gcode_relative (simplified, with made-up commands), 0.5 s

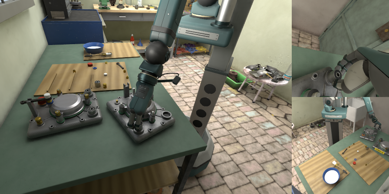R 58 626 867, 9 2 -100, -10 100 1, 18, tips 13 30 123, 24 65 125, 6 62 125. Base. Camera -133 946 1251, 38 -71 -59, -86 -50 6

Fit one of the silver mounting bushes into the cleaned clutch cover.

G91 G1 X-0.2 Y-0.2 Z-6.8 A0.0 B0.0 C0.0 S0.2
M100 (thumb) 0.3 2.4 -1.1
M100 (index) 0.5 -2.0 -1.1
M100 (middle) -0.6 -1.3 -0.1
